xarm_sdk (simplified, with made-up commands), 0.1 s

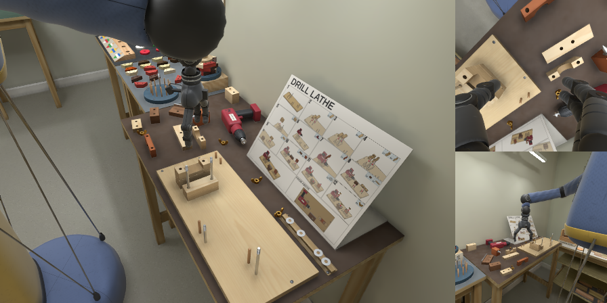R 625 -285 129, 0 0 -100, 71 70 0, 119, tips 0 -72 177, 15 70 179, -15 70 179. Base. Camera 244 -1098 749, 41 66 -63, 85 -53 0
arm.set_servo_cartesian([625.3, -284.8, 129.0, -179.9, -0.1, 134.5])
arm.set_gripper_position(665)
arm.move_thumb(0.0, -71.8, 176.9)
arm.move_index(15.2, 69.9, 178.6)
arm.move_middle(-15.2, 70.0, 178.6)
base.move(0.0, 0.0, 0.0)

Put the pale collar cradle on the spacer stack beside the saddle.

arm.set_servo_cartesian([640.5, -261.4, 129.8, -180.2, -0.2, 144.5])
arm.set_gripper_position(668)
arm.move_index(15.2, 70.3, 178.6)
arm.move_middle(-15.2, 70.4, 178.5)
base.move(0.1, 0.0, 0.0)
